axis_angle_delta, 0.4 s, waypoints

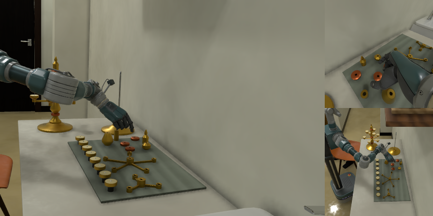R 531 -453 88, 51 -3 -86, -7 -100 0, 43, tips 15 7 125, 15 86 126, 6 43 74, -10 40 66, -22 40 59. Base. Camera -601 -1403 495, 81 55 -20, 57 -82 7

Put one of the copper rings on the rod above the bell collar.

position: -5.9 -6.5 -2.7; rotation: 0.07 0.05 -1.00 3.8; thumb: 0.0 0.0 0.0; index: 0.0 0.0 0.0; middle: 0.0 0.0 0.0; ring: 0.0 0.0 0.0; little: 0.0 0.0 0.0
base: 0.0 0.0 0.0
